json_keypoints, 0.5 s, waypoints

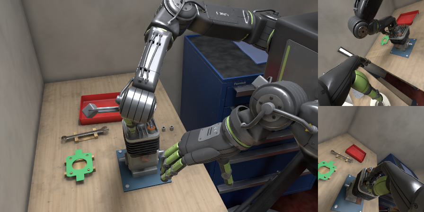R 503 -165 205, -6 -21 -98, -25 -94 22, 8, tips 15 33 125, 24 56 126, 6 57 125, -10 41 66, -21 39 60. L 453 113 276, 0 0 -100, -78 62 0, 96, tips 15 12 123, 21 -106 124, 4 -106 125, -13 -107 122, -28 -104 102. Base. Camera 667 438 706, -31 -76 -57, -93 38 0
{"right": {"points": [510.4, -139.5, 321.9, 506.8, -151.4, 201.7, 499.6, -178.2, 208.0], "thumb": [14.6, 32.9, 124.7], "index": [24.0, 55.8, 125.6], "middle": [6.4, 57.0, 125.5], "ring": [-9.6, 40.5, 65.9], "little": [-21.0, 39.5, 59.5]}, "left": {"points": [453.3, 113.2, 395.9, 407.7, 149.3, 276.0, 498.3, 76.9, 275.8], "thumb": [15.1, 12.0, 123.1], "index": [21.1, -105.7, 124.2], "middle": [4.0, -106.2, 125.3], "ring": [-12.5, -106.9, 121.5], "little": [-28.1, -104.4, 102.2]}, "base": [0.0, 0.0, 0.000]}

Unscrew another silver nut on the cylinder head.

{"right": {"points": [492.9, -153.5, 325.2, 496.2, -157.0, 204.9, 509.0, -172.2, 207.3], "thumb": [15.7, 50.7, 119.5], "index": [22.8, 49.4, 123.4], "middle": [6.0, 51.5, 122.2], "ring": [-9.6, 40.5, 60.4], "little": [-20.2, 39.6, 55.2]}, "left": {"points": [453.3, 113.0, 395.9, 407.7, 149.3, 276.0, 498.3, 76.9, 275.8]}, "base": [0.0, 0.1, 0.000]}
